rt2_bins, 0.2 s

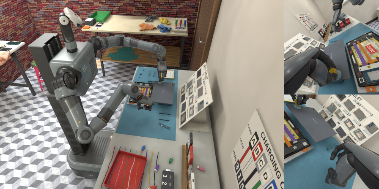R 491 -82 86, -12 1 -99, 95 29 -11, 12, tips 18 26 108, 26 66 109, 6 44 75, -13 40 67. L 570 248 98, 0 -17 -99, -30 94 -16, 13, tips 17 -31 123, 25 -61 126, 6 -60 125, -14 -43 57. Base. Camera 603 -930 950, -11 75 -65, 99 14 -1

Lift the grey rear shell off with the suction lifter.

0 128 128 128 128 128 128 222 128 128 128 128 128 128 128 128 128 128 128 128 141 126 110 127 128 127 255 128 128 128 128 128 128 128 128 128 128 128 128 128 128 128
